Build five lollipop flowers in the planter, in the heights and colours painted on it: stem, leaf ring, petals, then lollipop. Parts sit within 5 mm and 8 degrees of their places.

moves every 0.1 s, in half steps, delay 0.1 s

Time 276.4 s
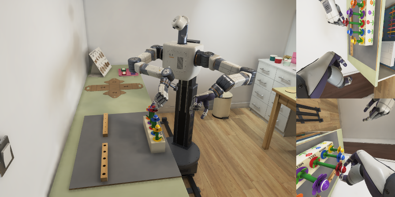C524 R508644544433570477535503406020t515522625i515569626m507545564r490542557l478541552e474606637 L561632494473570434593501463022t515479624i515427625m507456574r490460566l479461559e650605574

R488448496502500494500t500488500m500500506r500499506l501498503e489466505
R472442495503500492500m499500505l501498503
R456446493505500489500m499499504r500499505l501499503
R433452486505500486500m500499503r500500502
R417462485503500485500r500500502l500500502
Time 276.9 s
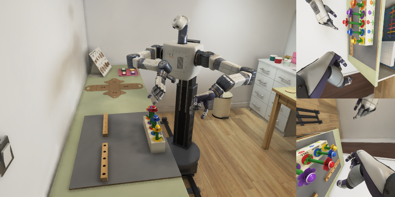C524 R503631543437574479535503406048t515504624i515589626m506544573r490540564l479538557e471599638 L561632495473570434593501463022t515479624i515427625m507456574r490460566l479461559e650605574

R406472484504500484500
R406480484506498485500
R414484485504498488500l500501501
R428486487503500490500
R451488492
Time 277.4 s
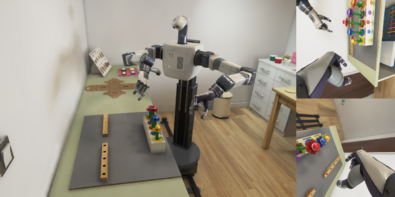C524 R481624539447583482536502407048t515504624i515589626m506543574r490540566l478539559e463598643 L561632495473570434593501463022t515479624i515427625m507456574r490460566l479461559e650605574

R469490495502500497500
R487494498501500498500
hold
hold
hold
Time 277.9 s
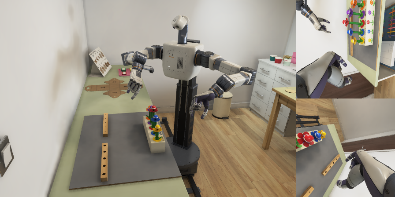C524 R474622538450585483536502407048t515504624i515589626m506543574r490540566l478539560e463597644 L561632494473570434593501463022t515479624i515427625m507456574r490460566l479461559e650605574

hold
hold
hold
hold
hold
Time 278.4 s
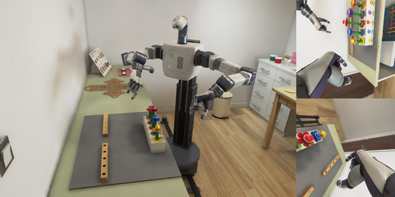C524 R474622538450585483536502407048t515504624i515589626m506543574r490540566l478539560e463597644 L561632494473570434593501463022t515479624i515427625m507456574r490460566l479461559e650605574

hold
hold
hold
hold
hold
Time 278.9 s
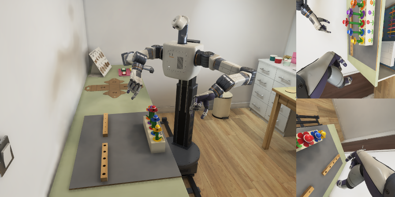C524 R474622538450585483536502407048t515504624i515589626m506543574r490540566l478539560e463597644 L561632494473570434593501463022t515479624i515427625m507456574r490460566l479461559e650605574

done
